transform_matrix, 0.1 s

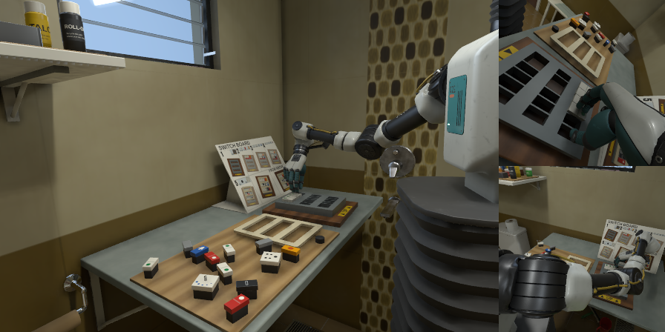R 449 -509 77, 0 2 -100, 29 96 2, 38, tips 15 21 124, 24 75 126, 7 74 126, -10 40 66, -21 39 60. Base. Camera 302 671 393, 28 -94 -18, -96 -28 -4
matrix: -0.958 0.288 -0.001 0.449 0.287 0.958 0.016 -0.509 0.005 0.015 -1.000 0.077; gripper: 0.038; thumb: 0.015 0.021 0.124; index: 0.024 0.075 0.126; middle: 0.007 0.074 0.126; ring: -0.010 0.040 0.066; little: -0.021 0.039 0.060
base: 0.000 0.000 0.000

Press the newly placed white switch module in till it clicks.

matrix: -0.969 0.245 0.002 0.441 0.245 0.969 0.011 -0.487 0.001 0.011 -1.000 0.113; gripper: 0.037; index: 0.024 0.073 0.126; middle: 0.007 0.073 0.126
